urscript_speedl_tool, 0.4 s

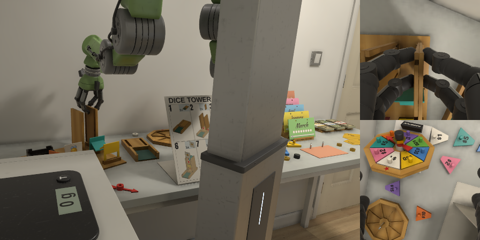R 293 146 1322, 13 94 31, 65 16 -75, 126, tips 18 -74 147, 18 74 147, -18 74 147, -18 -74 147. L -353 296 1174, -17 97 17, 70 0 71, 3, tips 18 8 146, 18 -11 145, -18 -11 146, -18 8 145. Base. Camera 460, 2 26 96, 100 -6 0

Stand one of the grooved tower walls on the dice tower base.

speedl(in_tool([0.000, 0.000, 0.000, 0.00, 0.00, 0.00]), a=5) # right
rq_move(0) # right
set_thumb([0.000, 0.000, 0.000]) # right
set_index([0.000, 0.000, 0.000]) # right
set_middle([0.000, 0.000, 0.000]) # right
set_ring([0.000, 0.000, 0.000]) # right
speedl(in_tool([0.010, 0.017, -0.075, -0.01, 0.00, 0.06]), a=5) # left
rq_move(255) # left
set_thumb([0.000, 0.000, 0.000]) # left
set_index([0.000, 0.000, 0.000]) # left
set_middle([0.000, 0.000, 0.000]) # left
set_ring([0.000, 0.002, 0.003]) # left
set_base([0.000, 0.000, 0.000])
